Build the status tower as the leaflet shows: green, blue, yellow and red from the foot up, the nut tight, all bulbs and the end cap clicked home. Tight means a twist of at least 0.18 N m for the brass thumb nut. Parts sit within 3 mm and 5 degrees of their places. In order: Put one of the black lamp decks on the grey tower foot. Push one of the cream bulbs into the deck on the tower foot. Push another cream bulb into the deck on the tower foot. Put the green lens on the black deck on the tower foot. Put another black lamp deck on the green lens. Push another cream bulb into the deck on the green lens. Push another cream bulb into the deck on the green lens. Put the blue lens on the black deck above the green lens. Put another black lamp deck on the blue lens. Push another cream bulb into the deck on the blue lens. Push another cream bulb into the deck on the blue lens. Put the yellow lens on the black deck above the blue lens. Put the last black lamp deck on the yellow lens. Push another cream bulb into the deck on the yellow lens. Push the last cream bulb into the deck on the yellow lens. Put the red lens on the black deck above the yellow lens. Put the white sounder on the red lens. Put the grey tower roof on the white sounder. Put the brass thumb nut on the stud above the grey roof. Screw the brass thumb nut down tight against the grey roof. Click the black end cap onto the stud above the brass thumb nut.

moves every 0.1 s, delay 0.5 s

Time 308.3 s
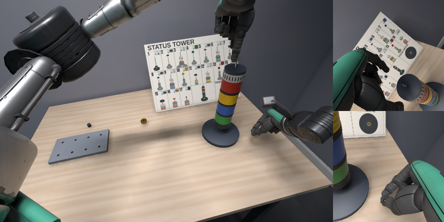C542 R571607339467593518549500587000t515540624i518551626m506544568r490541561l479540555e611562231 L541539352500600500475500403038t516491625i515418625m506456574r490460566l479461559e455519320 E525533

L457542510500504500500t500495499i500504499
L457542510500505500500t500498500i499500500l500500501
L457542511500505500500t500499500i500499500
L456541511500504501500
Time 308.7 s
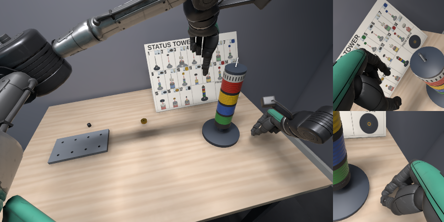C542 R571607339467593518549500587000t515540624i518551626m506544568r490541561l479540555e612561231 L525553356500600500469500405028t515484625i516425625m506457574r490460566l479461559e438526319 E525533

L456542510500504501500t500499500i500499500
L457541510500504500500
L457542511500504500500
L456541511500504500500
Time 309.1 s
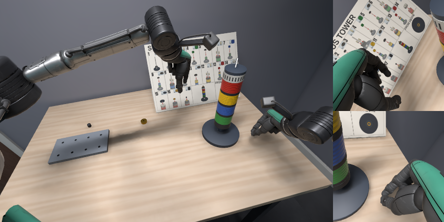C542 R571607339467593518549500587000t515540624i518551626m506544568r490541561l479540555e612561231 L508570361500600500463501407025t515482625i515426625m506457574r490460566l479461560e419534314 E525533

L457541510500504500500
L459539510500504500500
L466533508500503500500
L474524506500502500500
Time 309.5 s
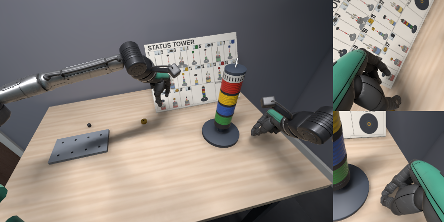C542 R571607339467593518549500587000t515540624i518551626m506544568r490541561l479540555e612561231 L490587365500600500458500409026t515482625i515425625m506457574r490460566l479461560e405539305 E525533

L485513503
L494505501500501500500
hold
hold
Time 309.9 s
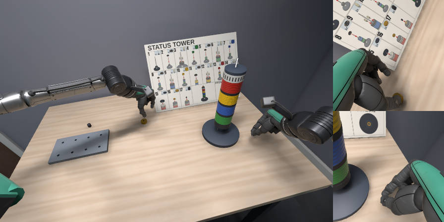C542 R571607339467593518549500587000t515540624i518551626m506544568r490541561l479540555e612561231 L474603370500600500453500412026t515482625i515425625m506457574r490460566l479461560e396540297 E525533

hold
Rt500502499
hold
L501499500
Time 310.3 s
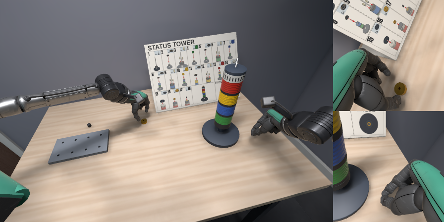C542 R571607339467593518549500587000t515540624i518551626m506544568r490541561l479540555e612561231 L469608371500600500451500413026t515482625i515425625m506457574r490460566l479461560e394541295 E525533

Rt500503499
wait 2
L499504500
L499509500
L498517499
L499521499t500497500i500502500
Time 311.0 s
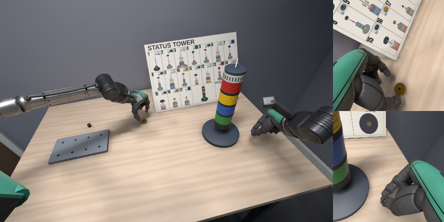C542 R571607339467593518549500587000t515539624i518551625m506544568r490541561l479540555e612561231 L469608371500600500451500413026t515482625i515425625m506457574r490460566l479461560e394541295 E525533

L499520499t500494500i500505500e503503503
L500514500e502499503
L500507500t500495500i500505500e501498502
Lt500495500i500505500
Lt500495500i500505500
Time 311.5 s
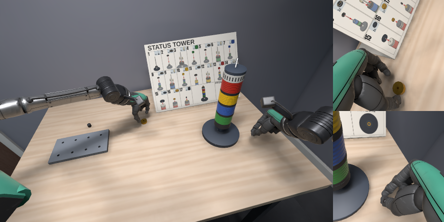C542 R571607339467593518549500587000t515539624i518551625m506544568r490541561l479540555e612561231 L468611371500600500451500413026t515482625i515425625m506457574r490460566l479461560e395542295 E525533

Lt500495500i500505500
Lt500495500i500505500
Lt500498499i500502499l500500499
Lt500494498i501506498m500500499r500500499l500500498
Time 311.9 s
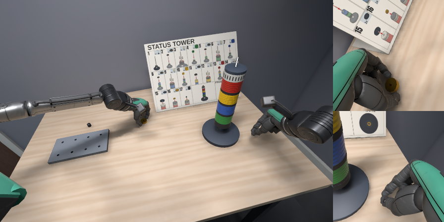C542 R571607339467593518549500587000t515539624i518551625m506544568r490541561l479540555e612561231 L468617371500600500451500413018t515476625i515429625m506457574r490460566l479461560e396542296 E525533

Lt500492498i501507498m500500497r500500497l500500497
hold
Lm500500497r500500497l501500497
Lt500493498m500500497r500500497
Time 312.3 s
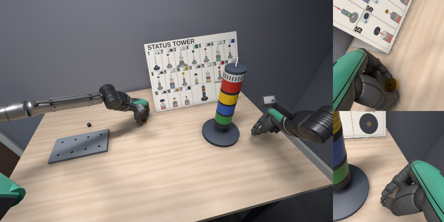C542 R571607339467593518549500587000t515539624i518551625m506544568r490541561l479540555e612561231 L468617371500600500451500413012t515472625i515434626m506457574r490460566l479461560e396542296 E525533

L500496500m500500497l501499498
L500491500m500500497r500500497l500500498
L502481500
L506471499m500500497r499499498l500500498
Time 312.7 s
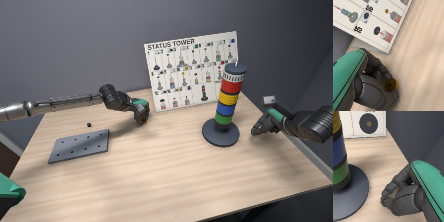C542 R571607339467593518549500587000t515539624i518551625m506544568r490541561l479540555e612561231 L468617371500600500451500413011t515471625i515434625m507456572r490460563l479461557e396542296 E525533

L514462497
L524459494
L534458492m500499499r500499499l500499499
L541458491
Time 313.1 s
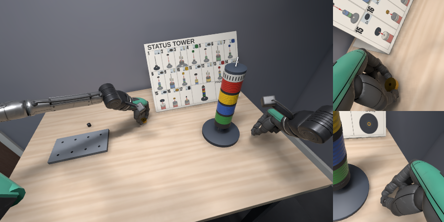C542 R571607339467593518549500587000t515539624i518551625m506544568r490541561l479540555e612561231 L468616371500600500451500413010t515471624i515434625m507456568r491460560l479460555e395541296 E525533

L544458490
L545458490
Ri500496499 L544458490
L544458490
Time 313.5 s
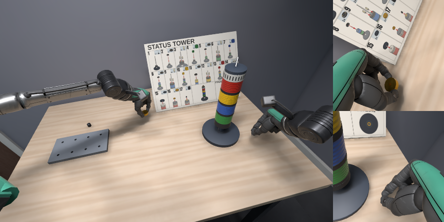C542 R571607339467593518549500587000t515539624i518551625m506544568r490541561l479540555e612561231 L473602370500600500451500413010t515471624i515434625m507456565r490459558l479460553e395539296 E525533

L544458490e533489522
Rt501504499 L544458489500500499500e536486521
L544458489e537485519
L544459489e541485518
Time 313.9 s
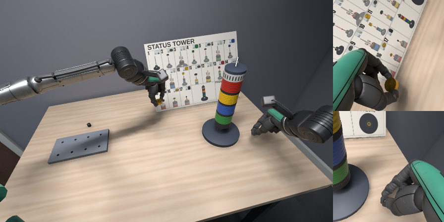C542 R571607339467593518549500587000t515539624i518551625m506544568r490541561l479540555e612561231 L490586365500600500451500413011t515471624i515434625m507455565r490458558l478459552e402538303 E525533

L544458490e542482515
Ri501497499 L544458490
L542458490
Rt500503499 L540461489
